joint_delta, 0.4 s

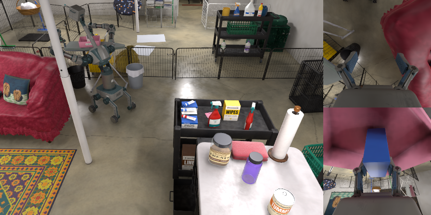R joints -3 133 44 91 -72 74 -135, 658 -354 881, 41 -9 -91, 23 97 1, 49. L joints 162 46 -96 95 123 -111 54, 513 237 936, 0 0 -100, 0 100 0, 96. Torso joints 37. Base. Camera -2165 1932 2086, 45 -67 -59, -83 -55 0

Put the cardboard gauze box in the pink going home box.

R495493492516490485510499 B500500500
